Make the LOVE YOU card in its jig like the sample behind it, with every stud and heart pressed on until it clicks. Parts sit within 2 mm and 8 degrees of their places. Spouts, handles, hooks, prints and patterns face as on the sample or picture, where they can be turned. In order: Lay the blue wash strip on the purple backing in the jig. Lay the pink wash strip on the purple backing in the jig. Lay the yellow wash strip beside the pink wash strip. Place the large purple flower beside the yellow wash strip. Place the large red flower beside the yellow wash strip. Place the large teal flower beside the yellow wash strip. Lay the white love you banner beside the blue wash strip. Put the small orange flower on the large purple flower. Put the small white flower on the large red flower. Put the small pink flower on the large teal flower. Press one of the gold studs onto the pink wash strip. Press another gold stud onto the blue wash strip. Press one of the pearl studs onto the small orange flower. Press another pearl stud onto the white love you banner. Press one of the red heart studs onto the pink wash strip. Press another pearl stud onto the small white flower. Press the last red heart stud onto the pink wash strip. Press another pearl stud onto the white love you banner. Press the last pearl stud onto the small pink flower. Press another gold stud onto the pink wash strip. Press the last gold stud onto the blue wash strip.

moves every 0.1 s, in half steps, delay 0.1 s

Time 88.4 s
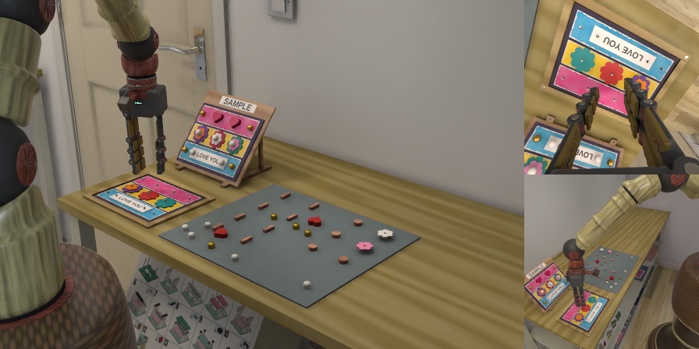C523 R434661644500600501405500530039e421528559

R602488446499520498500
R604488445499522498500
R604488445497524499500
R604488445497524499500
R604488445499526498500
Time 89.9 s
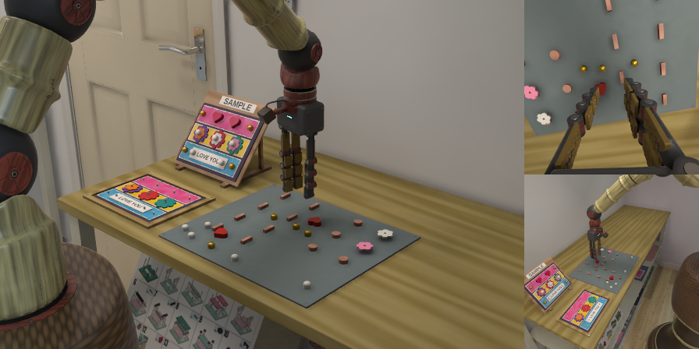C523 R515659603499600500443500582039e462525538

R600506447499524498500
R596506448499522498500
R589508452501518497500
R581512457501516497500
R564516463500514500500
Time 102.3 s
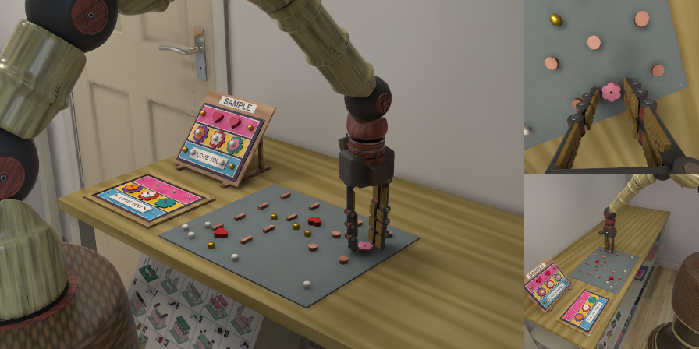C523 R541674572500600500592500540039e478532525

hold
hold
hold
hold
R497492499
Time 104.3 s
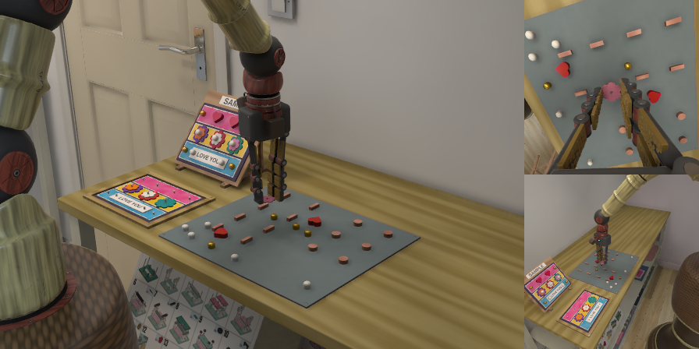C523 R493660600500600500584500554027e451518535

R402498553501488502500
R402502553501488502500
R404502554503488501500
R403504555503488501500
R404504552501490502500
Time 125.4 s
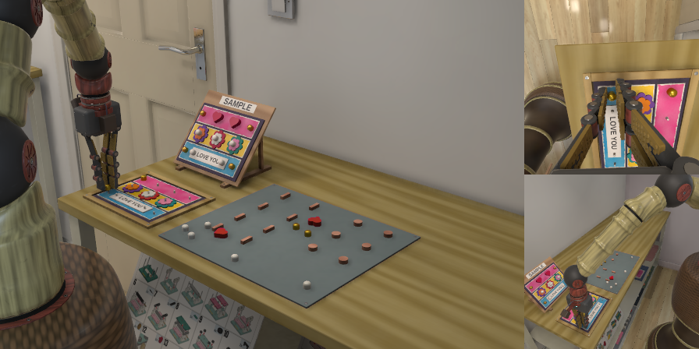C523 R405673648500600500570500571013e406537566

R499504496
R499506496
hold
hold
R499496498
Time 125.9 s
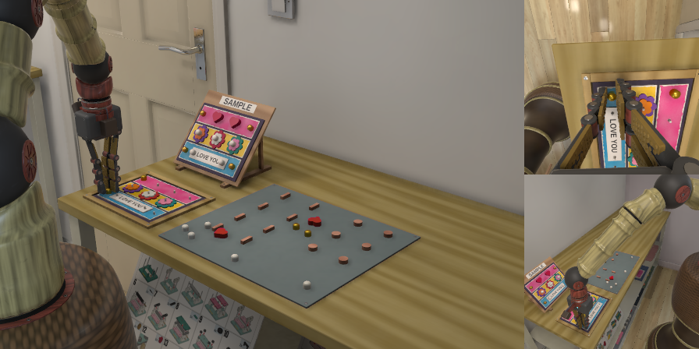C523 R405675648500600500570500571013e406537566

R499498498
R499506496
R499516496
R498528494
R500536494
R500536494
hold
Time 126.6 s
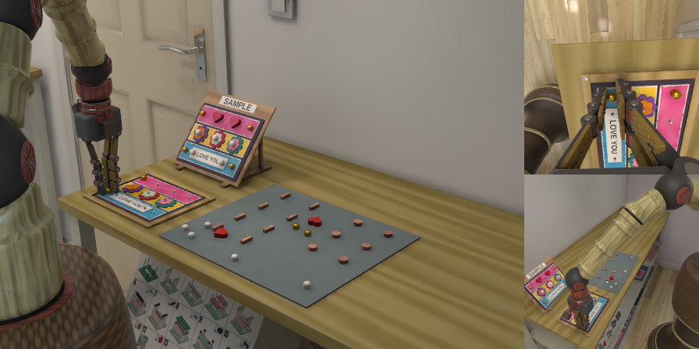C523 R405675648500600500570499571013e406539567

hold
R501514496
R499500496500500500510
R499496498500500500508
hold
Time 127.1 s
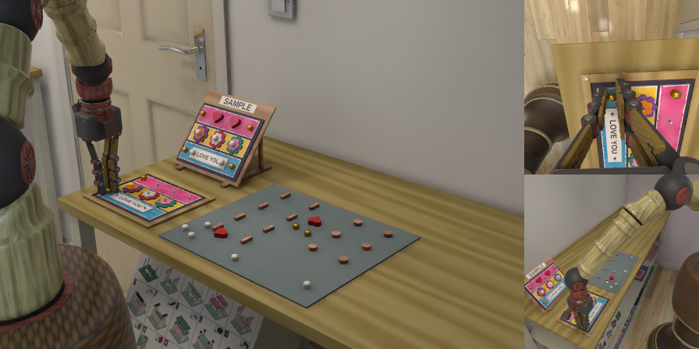C523 R405675648500600500571500571013e406539567

hold
hold
hold
R498496494
R498486494
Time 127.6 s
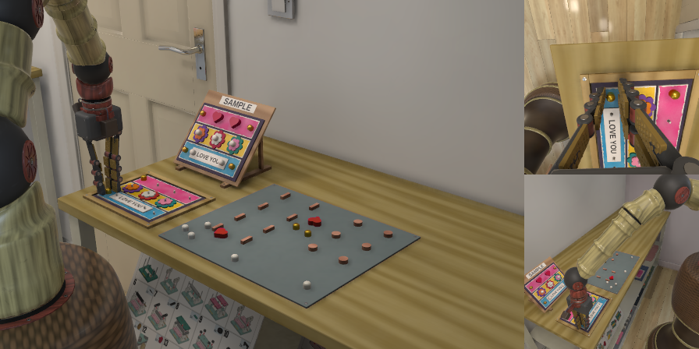C523 R405675648500600500571500571021e406538566

R499474496500500500503
R502454495
R510442486
R532442464
R554454441
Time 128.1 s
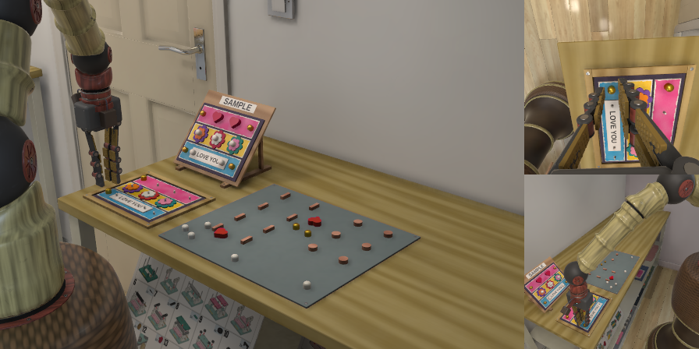C523 R407666647500600500570500571022e407530561

R570472427
R576482421
R578490418
R576494419
R576498419
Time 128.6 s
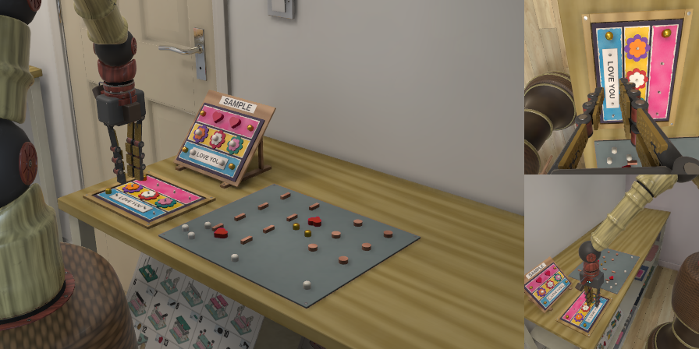C523 R423661630500600501571500571024e415520551

R576500421
R576502421
R573504422
R566508429
R559512437
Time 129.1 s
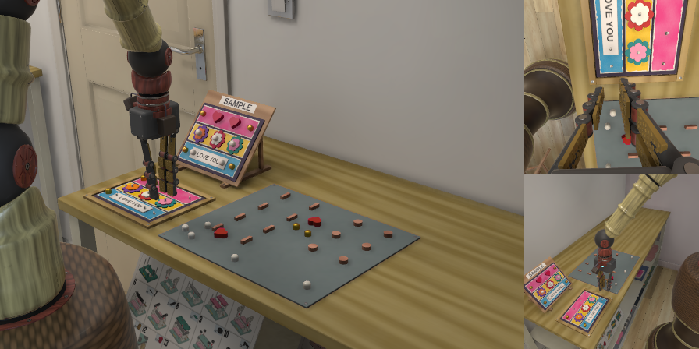C523 R443662610499600501571500571024e425513541

R546518450
R534520463
R519520476
R510518486
R502512495
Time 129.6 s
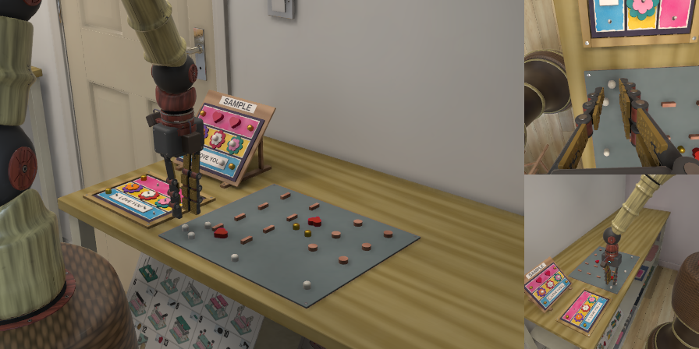C523 R454667598499600500571500571024e432514538

R499506498
hold
hold
hold
R499504498
R499512498
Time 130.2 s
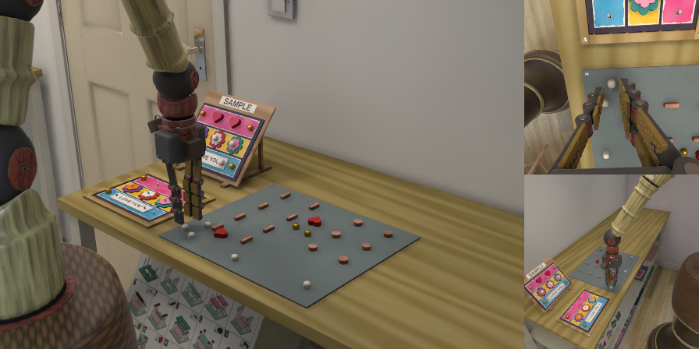C523 R455669598500600500571500571024e432515539

R499518496
R499518498
R499516496
R499514496
hold
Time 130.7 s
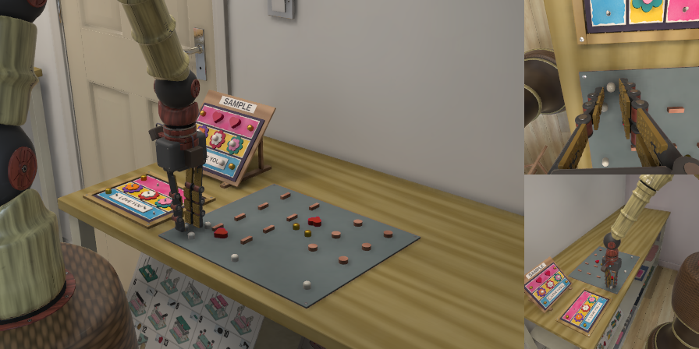C523 R455674598500600500571500571024e433518542

R499500498
R499496498
R499496498502500499476
Re503502516
hold
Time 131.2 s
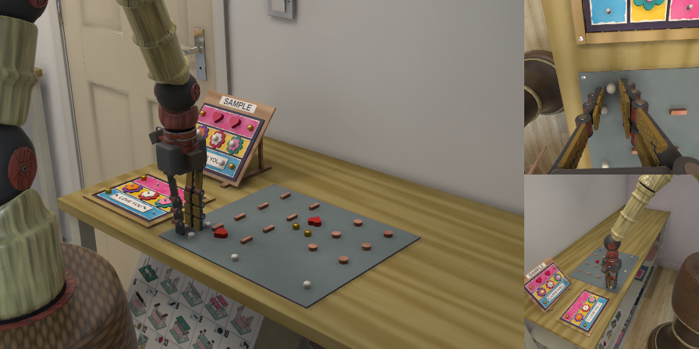C523 R455675598500600500571500571024e433519542

hold
R499496498
hold
hold
hold
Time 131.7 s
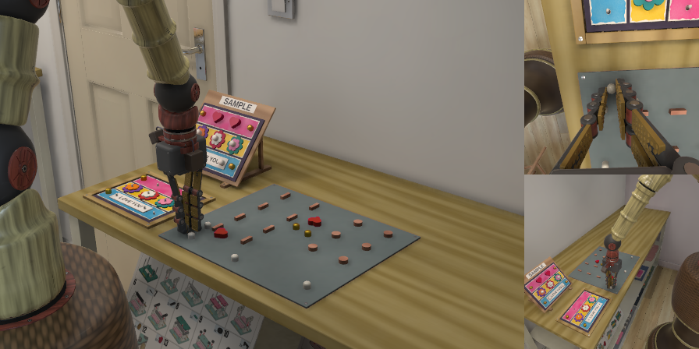C523 R455675598500600501571500571013e434518542

hold
hold
R499490498
R499480496
R496462501
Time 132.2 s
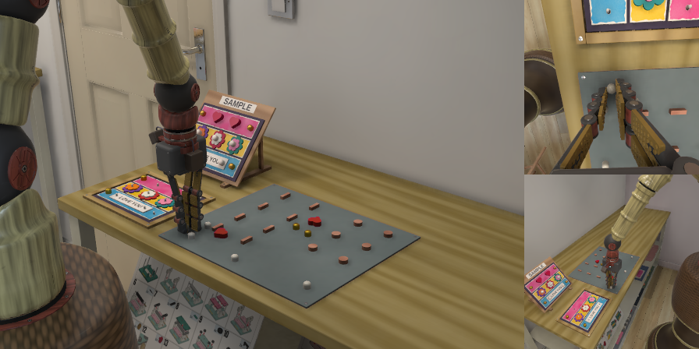C523 R455675598500600501571500571013e434518542

R492444507
R479438526
R460448556
R445466580
R436482592498500501500
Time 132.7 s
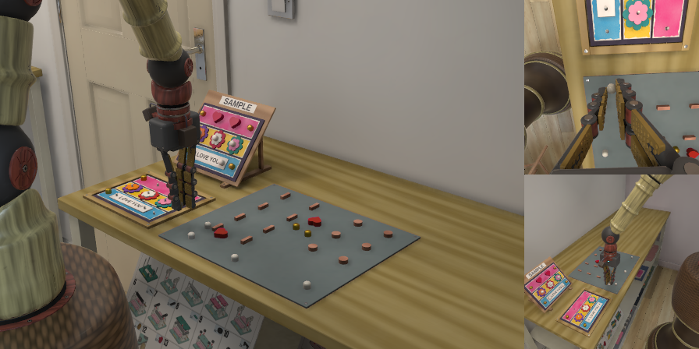C523 R449662606500600501571499571013e427513542

R435488594
R435492594
R436496592
R436502592
R439506587
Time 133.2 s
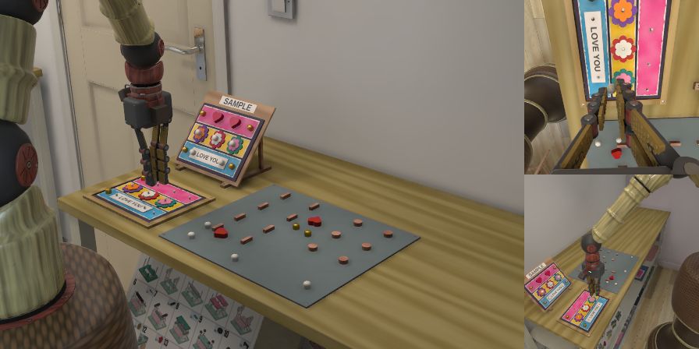C523 R435661629501600499571500571013e421520552

R443510581
R453514567
R464518550
R478520533
R487518517
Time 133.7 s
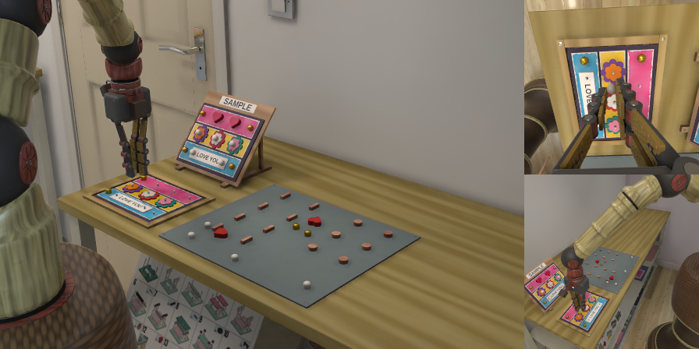C523 R422665648500600499571500571013e414532563

R494514506
R498508501
R499504498
R499502496
hold
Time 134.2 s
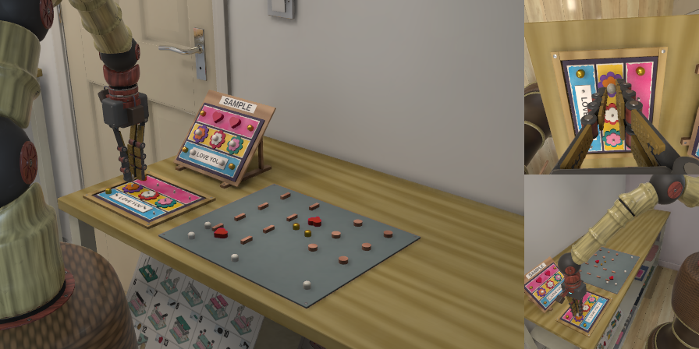C523 R420669651500600500571500571013e414536566

hold
hold
R501500496
R501506496
R501508496
R501508496
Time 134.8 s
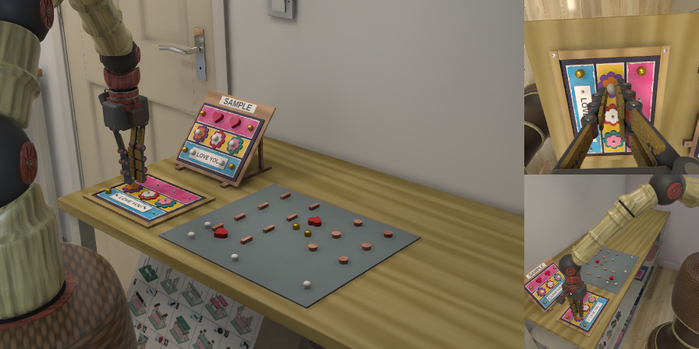C523 R420671651500600500571500571013e414537566

R501506496
R501506496
R499504496
hold
hold
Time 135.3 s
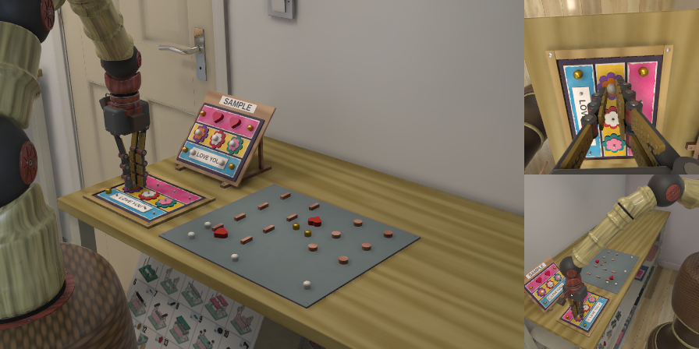C523 R420673650500600500571500571013e414538567

hold
R499504496
R499512496
R499520496
R498528494
hold
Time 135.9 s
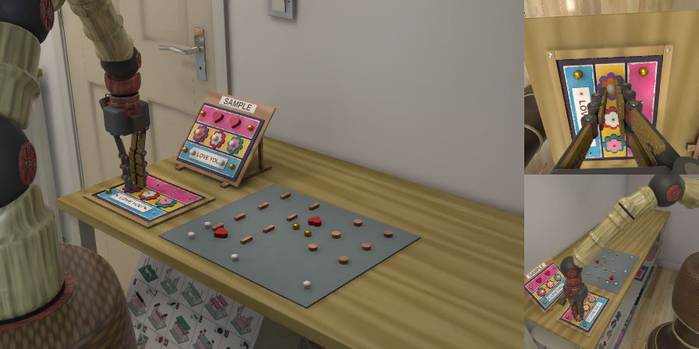C523 R420674650500600501571499571014e414539567

R500526494
hold
hold
R499510496
R499498496499500498510
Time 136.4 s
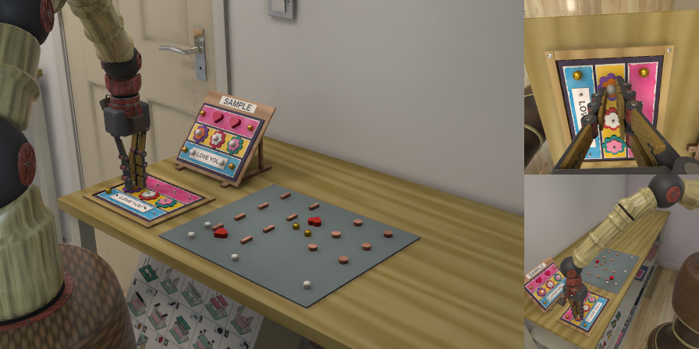C523 R420674651500600500571500571013e414540568

R499496496499500498508
hold
hold
hold
hold
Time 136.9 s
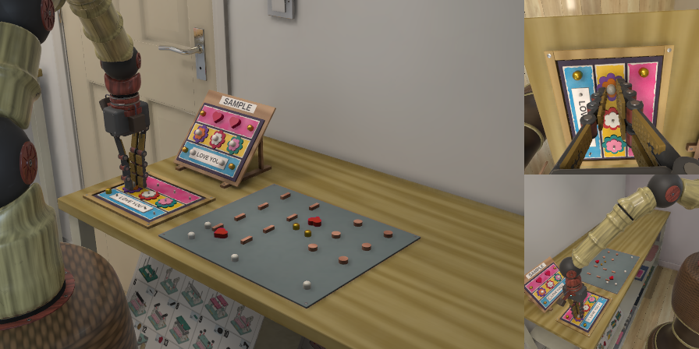C523 R420674651500600500571500571017e414539567

R499494496
R499486496
R501474496500500500503
R503456490
R510444480
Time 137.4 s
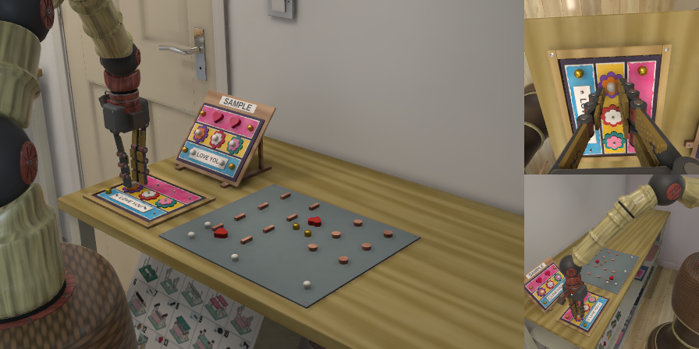C523 R421671650500600500571500571021e414537566

R527448455
R543462428
R554476410
R558484404500500500500
R557492402
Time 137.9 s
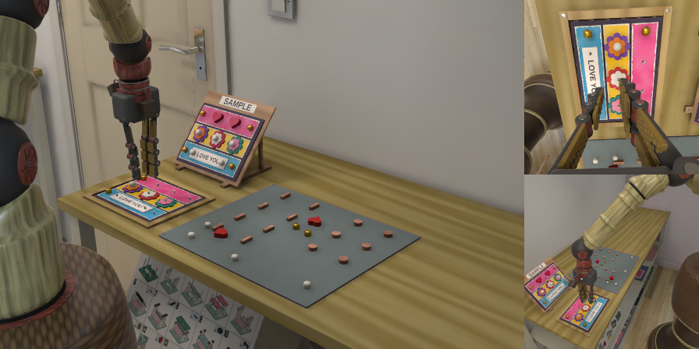C523 R430661635500600501571499571024e418524556

R557496402
R558498404
R558498404
R558502404
R555504407
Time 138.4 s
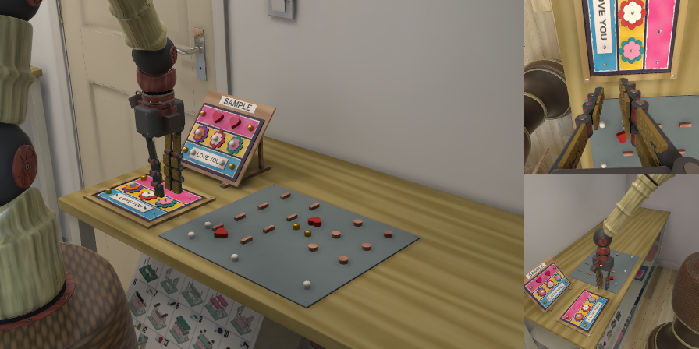C523 R445661611500600501571499571024e425514543

R551508415
R544512426
R535518441
R526520457
R516522471
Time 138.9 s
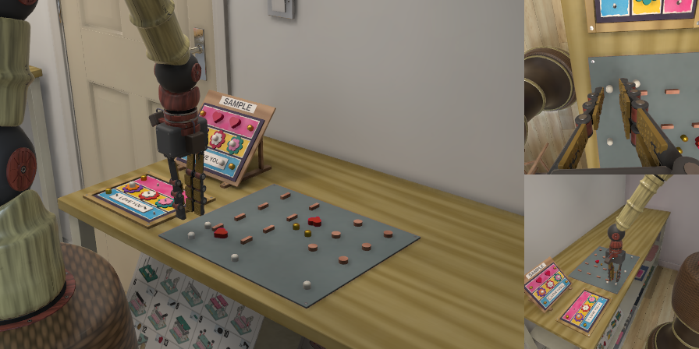C523 R457665591500600500571500571024e433511534

R507518483
R501512491
R499506496
R499500498
hold
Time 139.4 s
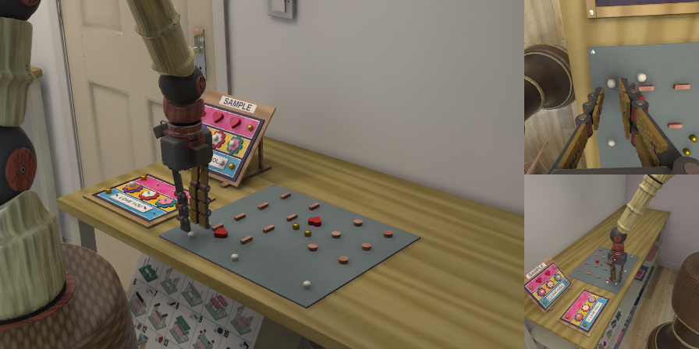C523 R458669589500600500571500571024e434512535

hold
R499504498
R499512498
R499518498
R499520498
R499518496
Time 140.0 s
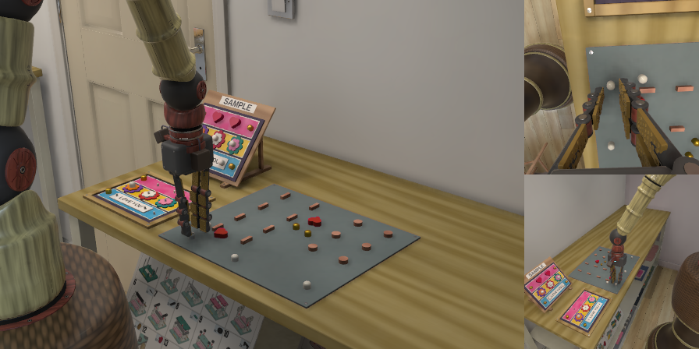C523 R459672589500600500571500571024e435514536

R499514496
hold
hold
hold
R497496499500500500476
hold
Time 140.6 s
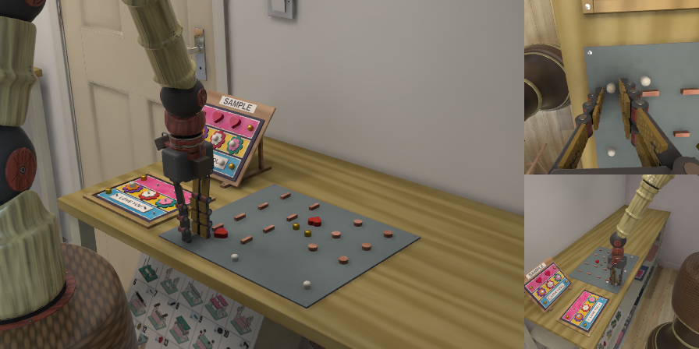C523 R459675589500600500571500571024e436516538

R499498498
hold
hold
hold
hold
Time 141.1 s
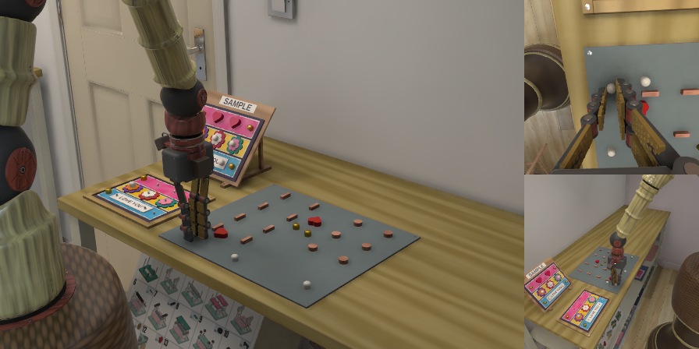C523 R459675589500600500571500571013e436516538

hold
R497490499
R497480499
R497464499
R494446502
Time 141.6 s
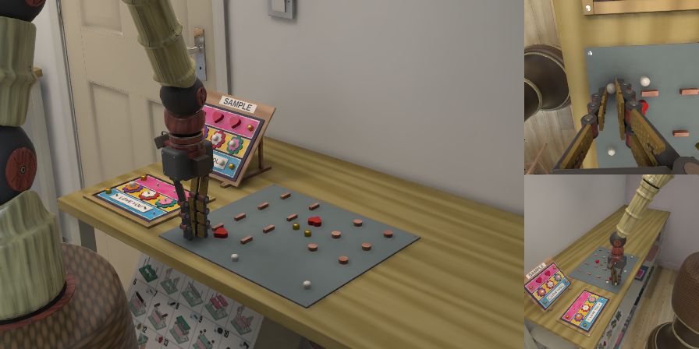C523 R458674589500600500571500571013e435515537

R479440520
R457448542
R437464564
R429478577
R426488580
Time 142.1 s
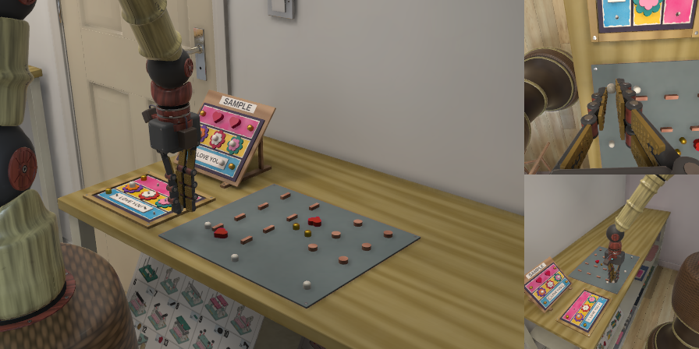C523 R451662597501600500571500571013e429510536

R426490580
R426494579
R426496579
R425502577
R427504576
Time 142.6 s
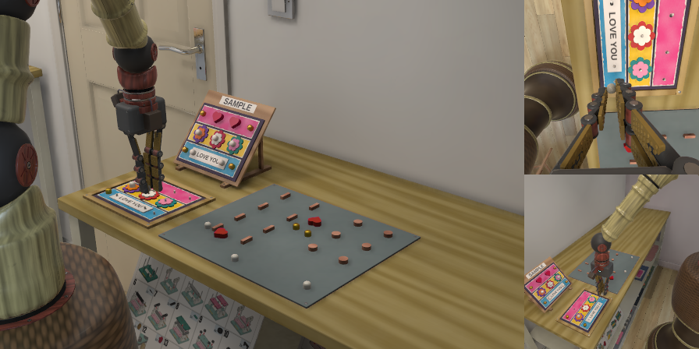C523 R432661619501600499571500571013e419516546

R432508572
R440512565
R452518550
R464522536
R476522523
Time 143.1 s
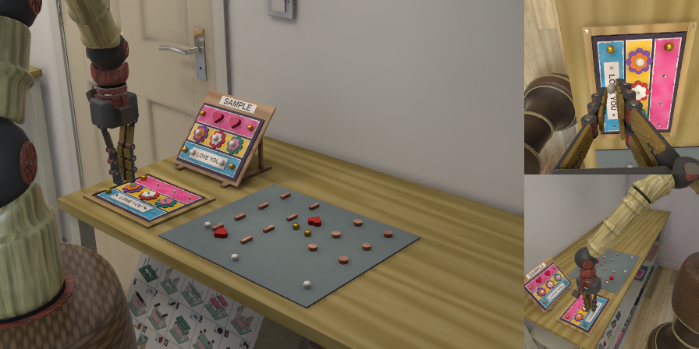C523 R416664637501600499571500571013e411525557

R487518513
R495514504
R497510499
R499504496
R499500496
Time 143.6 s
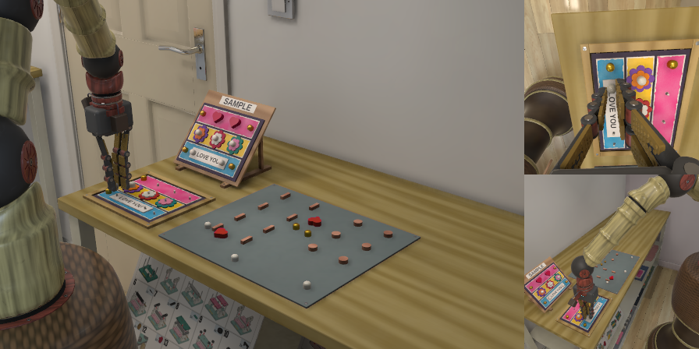C523 R413670641500600500571500571013e410530561

hold
hold
R499496498
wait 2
R499500496
R501504496
R502508493
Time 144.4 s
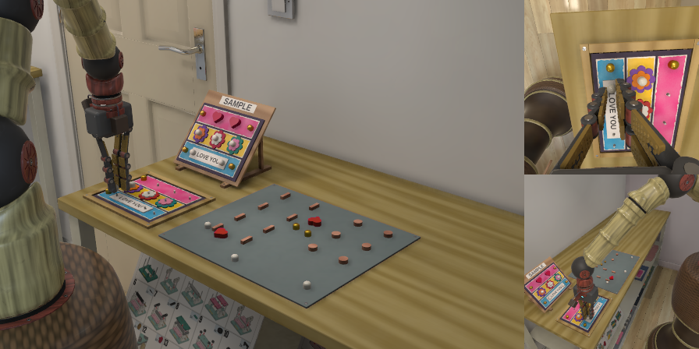C523 R413671640500600500571500571013e410531561

R502506495
R501506496
R499506498
hold
hold
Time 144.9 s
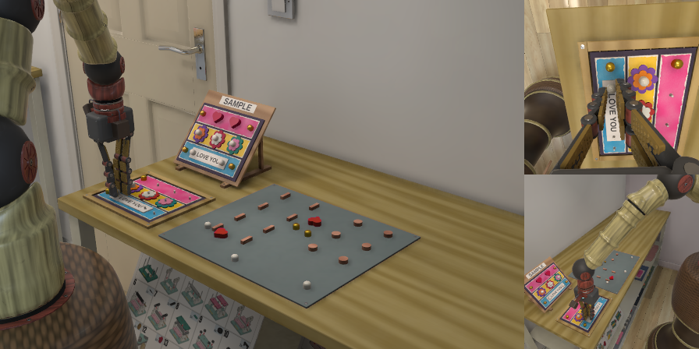C523 R413674640500600500571500571013e410532562

hold
hold
R499506496
R499514496
R498520494
R500526494
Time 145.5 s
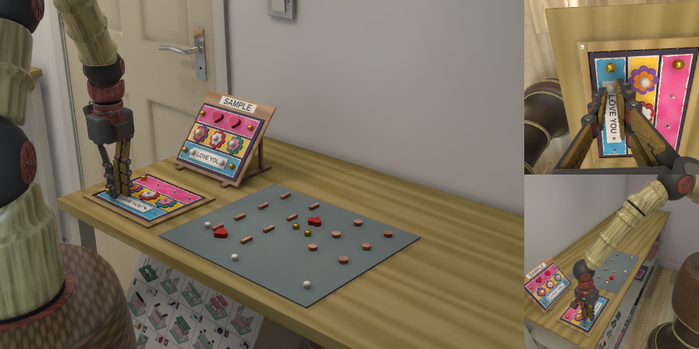C523 R413674640500600500571500571013e410533562

R500528494
hold
hold
R501510496
R499498498500500500510
R499496498500500500508
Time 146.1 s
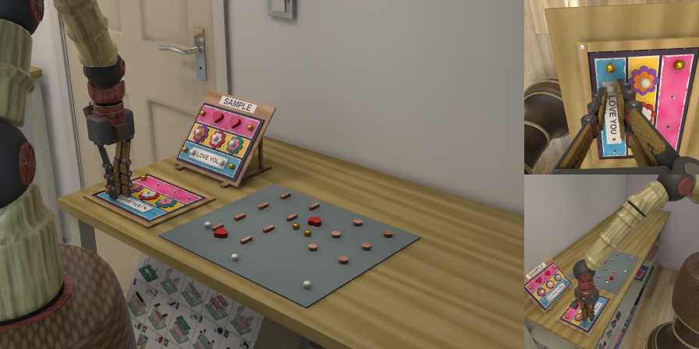C523 R413674640500600500570500571013e410534563

hold
hold
R499496496
hold
R498494494
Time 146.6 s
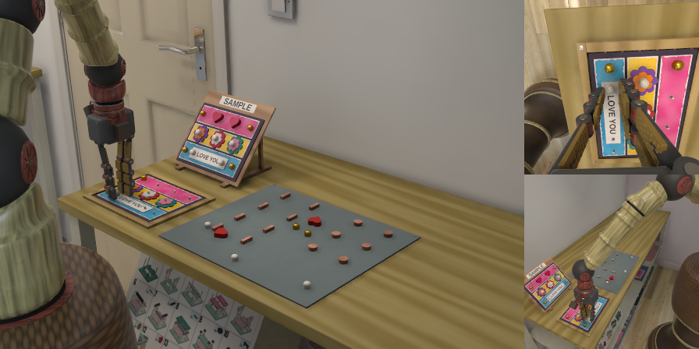C523 R413674640500600500570500571021e410533562

R499486496
R501472496500500500516
R506454492500502500500
R518442483500504500500
R543444464500506500500
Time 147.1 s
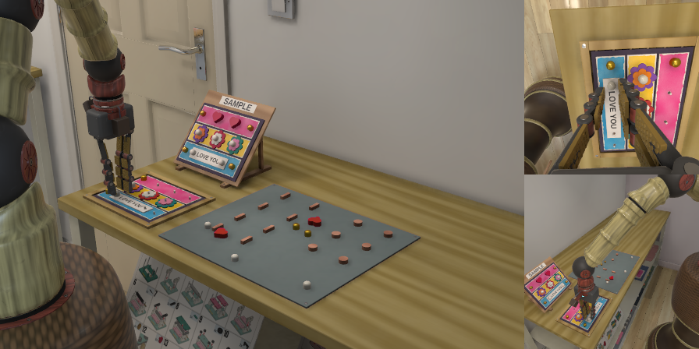C523 R414670639500600500571500571021e410529560

R566458441500508500500
R583476429500512500500
R587486426499514498500
R588492425499514498500
R588494423499514498500
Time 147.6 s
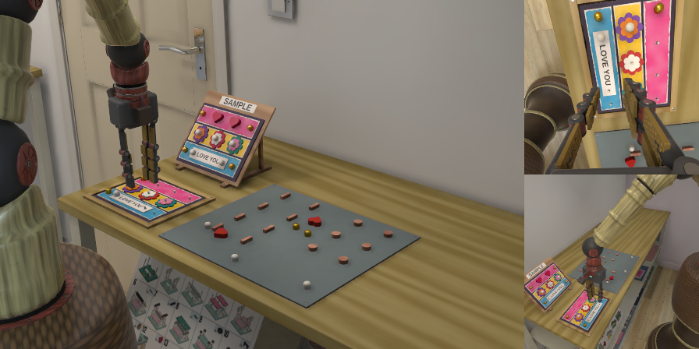C523 R433661624500600501577500563037e421517547

R588496423498516501500
R588498423497516499500
R588502425499516498500
R585504428499516498500
R578508433499514498500
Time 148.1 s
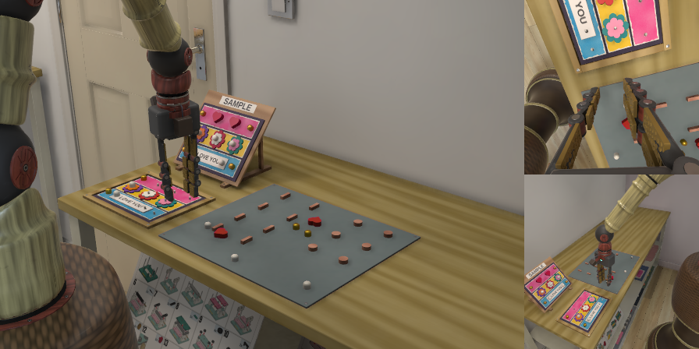C523 R453661607500600501585500553037e430513539

R568514439499512498500
R553518452499512498500
R541520465499510498500
R524520477497506499500
R512518485
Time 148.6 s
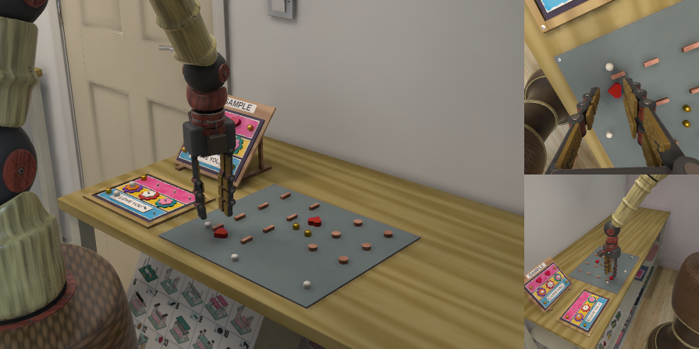C523 R470665593500600501590500543037e439513535

R504512492
R501506496
R499500498502500499500
hold
hold
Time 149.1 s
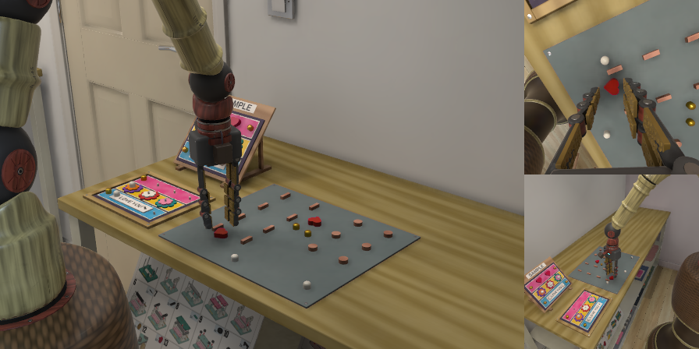C523 R472669592500600500591500542037e441515535

hold
R497504499
R497510499
R499518496
R499518498
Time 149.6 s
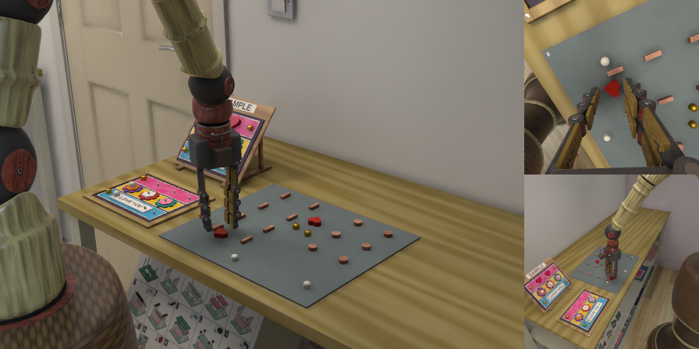C523 R472671592500600500591500542037e442516536

R499518498
R499512498
hold
R499498498
hold
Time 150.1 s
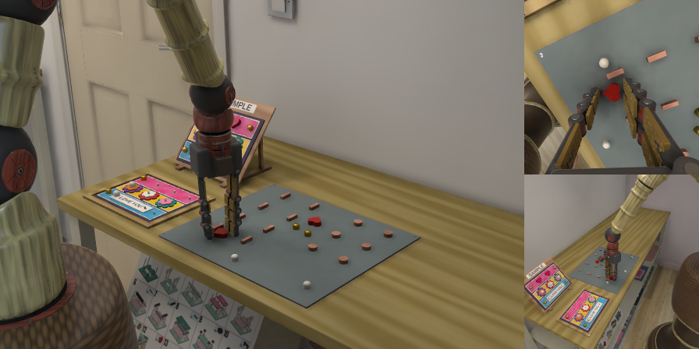C523 R472675592500600500591500542037e443519538

R499498498500500500463
hold
R499496496
hold
hold
hold
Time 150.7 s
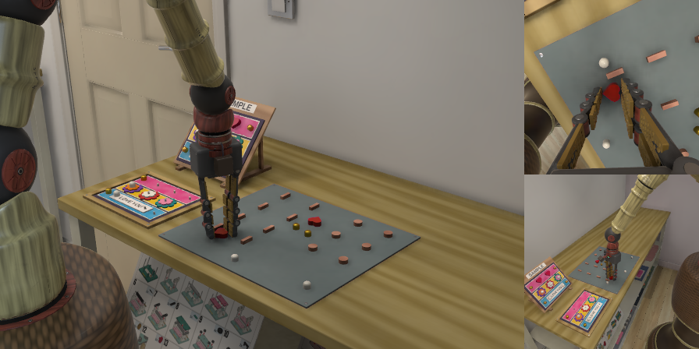C523 R472675592500600500591500542026e443519538

hold
hold
R497490499
R497480499
R496462501
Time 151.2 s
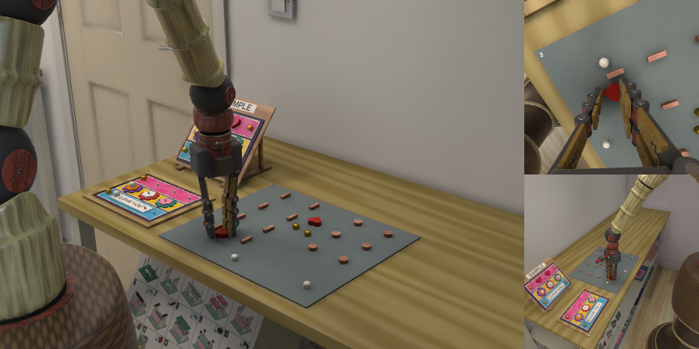C523 R472675592500600500591500542025e443519538

R492444507500498500500
R481440530500496500500
R461450560500492500500
R446468582498488501500
R440480597500486500500
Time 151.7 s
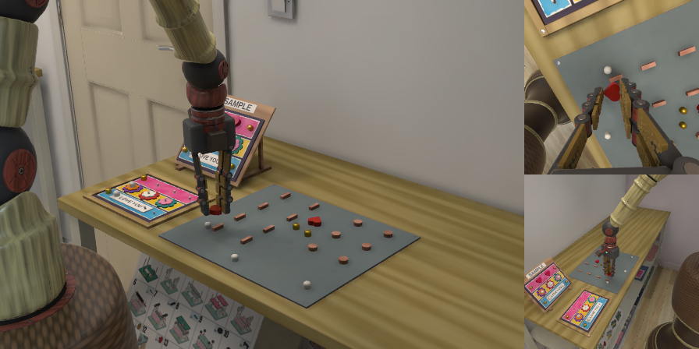C523 R466662600500600500589500546025e436514538

R438488597500486500500
R440490595503486501500
R440494595503486501500
R440496597503484501500
R438502595503484501500
